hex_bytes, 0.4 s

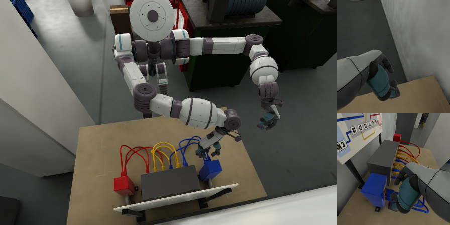R 247 883 302, 16 91 -38, -99 13 -9, 16, tips 24 33 133, 26 84 135, 8 54 93. L 596 849 458, -27 80 -54, -89 -42 -17, 16, tips 24 -33 133, 25 -84 135, 9 -54 93. Base. Camera 1069, 2 83 56, 100 -3 0

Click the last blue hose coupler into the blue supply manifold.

72CAB45C383D813810DCC8008008008008008008008008008017FB800800800800DCD800800800800800800800800800800800800
